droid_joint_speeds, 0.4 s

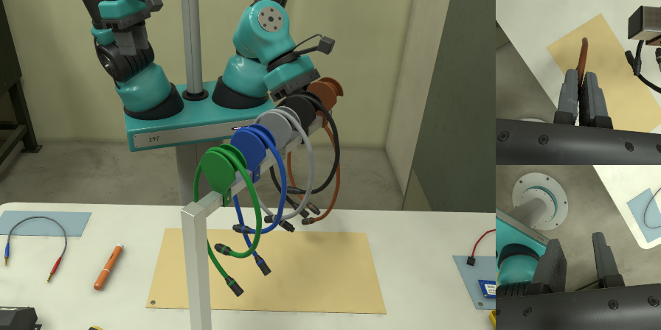R joints -27 -1 122 -17 61 -12, 412 -199 372, 11 11 -99, 73 -69 0, 32. L joints -25 31 110 -77 52 108, 672 112 303, 56 35 -75, 52 -86 -2, 7. Camera 1469 -240 758, -80 23 -56, 27 96 1

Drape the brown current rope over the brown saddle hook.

[0.00, 0.00, 0.00, 0.00, 0.00, 0.00, 0.66, -0.04, -0.21, -0.23, 0.02, 0.27, -0.23, 1.00]
